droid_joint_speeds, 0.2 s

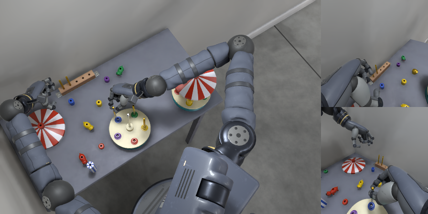R joints 86 62 -102 125 43 -39 96, 496 -125 970, 1 54 -84, 100 0 1, 0, tips 16 37 124, 17 54 125, 7 45 63, -10 42 56, -22 42 51. L joints 70 3 -38 38 73 -74 -15, 685 -13 988, -31 -33 -89, -73 68 0, 25, tips 16 -19 107, 17 -75 107, 6 -43 74, -10 -40 66, -21 -39 59. Torso joints 710. Base. Camera 104 154 2216, 19 -30 -94, -77 -63 4

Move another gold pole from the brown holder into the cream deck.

[-0.02, 0.01, 0.00, 0.00, -0.02, 0.01, 0.00, 1.00, 0.000, 0.000, 0.000, 0.000, 0.000, 0.000, 0.000, 0.000, 0.000, 0.000, 0.000, 0.000, 0.000, 0.000, 0.000, 0.00, 0.00, 0.00, 0.00, 0.00, 0.00, 0.00, 0.74, 0.000, 0.000, 0.000, 0.000, 0.000, 0.000, 0.000, 0.000, 0.000, 0.000, 0.000, 0.000, 0.000, 0.000, 0.000, 0.000, 0.000, 0.000, 0.00]
